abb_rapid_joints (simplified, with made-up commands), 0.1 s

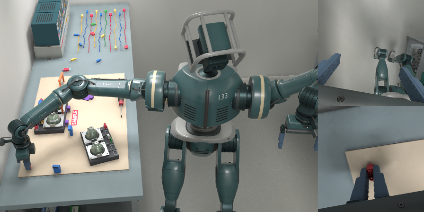R joints 46 94 -64 55 -77 77 36, 266 -742 27, 0 0 -100, -97 -25 0, 10. L joints -13 128 36 104 131 -97 33, 365 316 323, 0 0 -100, 0 -100 0, 110. Torso joints 366. Base. Camera 1482 -54 1339, -79 -8 -61, -10 100 -1
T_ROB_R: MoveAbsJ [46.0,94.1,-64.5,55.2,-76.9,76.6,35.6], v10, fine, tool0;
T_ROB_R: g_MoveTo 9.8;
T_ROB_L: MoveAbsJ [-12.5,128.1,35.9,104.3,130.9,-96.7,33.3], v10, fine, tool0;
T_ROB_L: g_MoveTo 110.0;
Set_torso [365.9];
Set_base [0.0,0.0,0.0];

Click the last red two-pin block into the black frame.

T_ROB_R: MoveAbsJ [46.5,94.5,-63.6,55.7,-77.7,77.7,36.0], v40, fine, tool0;
T_ROB_R: g_MoveTo 0.0;
Set_base [-0.3,0.2,0.0];
